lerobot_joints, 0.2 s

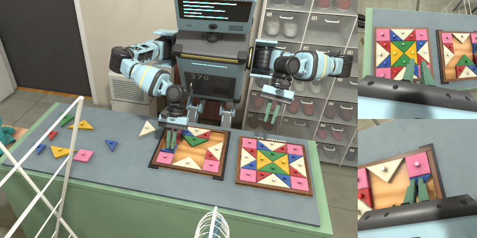R joints 135 22 -104 95 -107 72 78, 617 -74 48, 49 0 -87, -1 -100 0, 7. L joints 151 66 -98 120 -92 74 43, 524 284 176, 54 -14 -83, -24 -97 1, 15. Torso joints 353. Base. Camera 1488 163 858, -78 -18 -60, -24 97 1
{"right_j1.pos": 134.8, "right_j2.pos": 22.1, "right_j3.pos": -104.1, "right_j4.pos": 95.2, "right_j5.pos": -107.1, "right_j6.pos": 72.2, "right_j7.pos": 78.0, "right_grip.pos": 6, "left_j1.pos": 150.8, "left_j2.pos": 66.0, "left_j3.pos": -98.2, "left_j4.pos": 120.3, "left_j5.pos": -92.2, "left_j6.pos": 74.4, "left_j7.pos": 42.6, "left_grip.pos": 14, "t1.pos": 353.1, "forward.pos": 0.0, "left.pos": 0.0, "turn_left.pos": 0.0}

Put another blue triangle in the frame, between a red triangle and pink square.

{"right_j1.pos": 134.7, "right_j2.pos": 22.0, "right_j3.pos": -104.1, "right_j4.pos": 95.1, "right_j5.pos": -107.1, "right_j6.pos": 72.1, "right_j7.pos": 78.0, "right_grip.pos": 4, "left_j1.pos": 150.8, "left_j2.pos": 66.0, "left_j3.pos": -98.2, "left_j4.pos": 120.2, "left_j5.pos": -92.2, "left_j6.pos": 74.4, "left_j7.pos": 42.6, "left_grip.pos": 14, "t1.pos": 353.1, "forward.pos": 0.1, "left.pos": 0.1, "turn_left.pos": 0.0}
